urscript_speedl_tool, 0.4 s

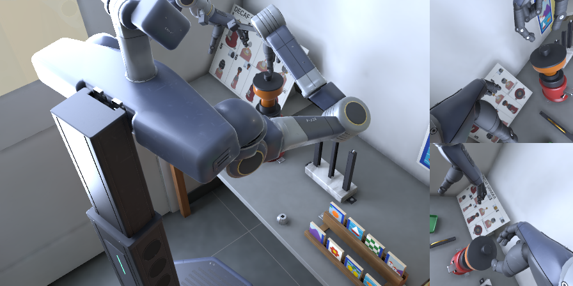R 104 844 1119, 0 100 -1, 34 1 94, 37, tips 15 20 124, 24 72 125, 7 73 125, -10 40 66, -22 39 60. L -28 887 1281, 0 100 0, -97 0 -25, 96, tips 15 12 123, 21 -106 124, 4 -106 125, -13 -107 122, -28 -104 102. Base. Camera 1981, -6 72 69, 100 8 0

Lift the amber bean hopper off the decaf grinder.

speedl(in_tool([0.038, 0.013, 0.033, -0.02, 0.00, -0.13]), a=5) # right
rq_move(165) # right
set_thumb([0.000, 0.004, 0.001]) # right
set_index([0.000, -0.003, -0.001]) # right
set_middle([0.000, 0.000, 0.000]) # right
set_ring([-0.002, 0.000, 0.001]) # right
set_little([0.002, 0.000, -0.002]) # right
speedl(in_tool([0.000, 0.000, 0.000, 0.00, 0.00, 0.00]), a=5) # left
rq_move(0) # left
set_thumb([0.000, 0.000, 0.000]) # left
set_index([0.000, 0.000, 0.000]) # left
set_middle([0.000, 0.000, 0.000]) # left
set_ring([0.000, 0.000, 0.000]) # left
set_little([0.000, 0.000, 0.000]) # left
set_base([0.000, 0.000, 0.000])
